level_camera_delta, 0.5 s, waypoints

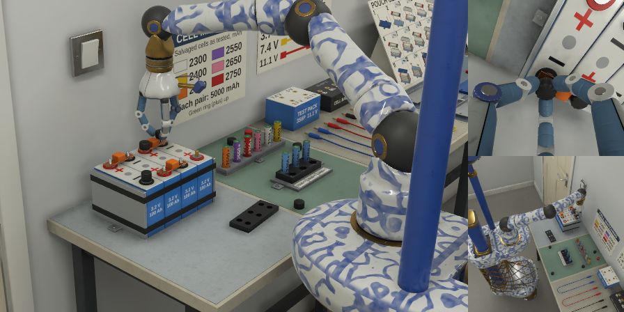R -152 706 1628, 0 100 1, -65 0 -76, 18, tips 0 -17 146, 15 8 146, -15 8 146. Base. Camera 853, 1 43 91, 100 -2 0

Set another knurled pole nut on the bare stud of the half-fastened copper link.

R500509500500500500485t500512494i486491492m515492492 B500500500
